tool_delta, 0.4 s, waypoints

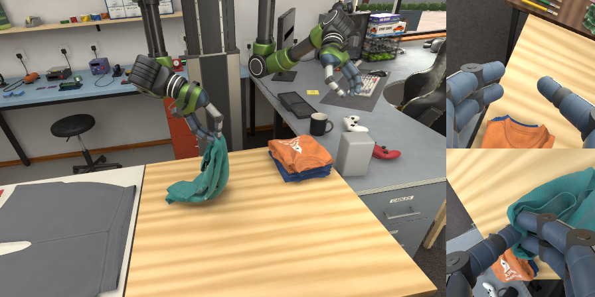R -49 350 604, 45 88 -14, -84 47 26, 0, tips 0 -8 145, 12 5 147, -12 6 147. L 341 296 715, 24 70 -67, -90 -10 -42, 30, tips 0 24 146, 12 -23 146, -12 -23 147. Base. Camera 632, -4 55 84, 100 7 0

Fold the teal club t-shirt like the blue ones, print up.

R508479561500499499500t500515492i500488494m500487494 L500500500500500500501t500500500i500500500m500500499 B500500500
